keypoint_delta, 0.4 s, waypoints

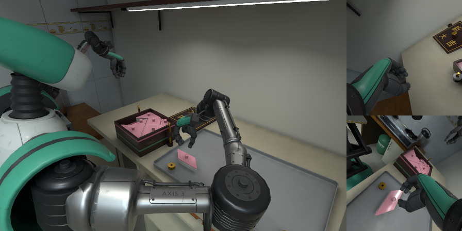R 33 438 624, 0 100 1, -81 -1 58, 23, tips 15 28 124, 24 66 125, 6 66 125, -10 40 66, -22 39 59. L -294 284 1039, 1 100 0, -61 1 -79, 18, tips 15 -30 124, 21 -63 125, 4 -63 125, -12 -64 121, -28 -65 109. Base. Camera 529, -1 46 89, 100 3 0

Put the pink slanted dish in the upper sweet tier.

R505521494500501498498501496t500500500i500500500m500500500r500500500l501500500 L500500501t500501500i500500500r500501500l500500500
